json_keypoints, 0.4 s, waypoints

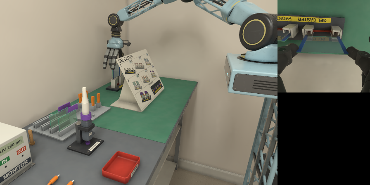R 835 -311 166, 0 3 -100, 6 100 3, 95, tips 0 -62 176, 30 94 176, 0 56 178, -30 96 176. Base. Camera 245 932 468, 30 -89 -34, -94 -33 3
{"arm": {"points": [835.5, -313.6, 286.3, 831.5, -367.9, 164.9, 838.4, -253.3, 167.8], "thumb": [0.0, -62.2, 175.8], "index": [30.3, 94.2, 176.2], "middle": [0.0, 56.1, 177.8], "ring": [-30.3, 96.1, 176.1]}, "base": [0.0, 0.0, 0.000]}

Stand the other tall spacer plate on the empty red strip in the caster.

{"arm": {"points": [835.3, -311.5, 254.2, 832.5, -361.0, 133.9, 838.6, -260.8, 134.4], "thumb": [0.0, -52.8, 176.0], "index": [30.3, 94.1, 176.8], "middle": [0.0, 42.1, 177.0], "ring": [-30.3, 95.9, 176.2]}}
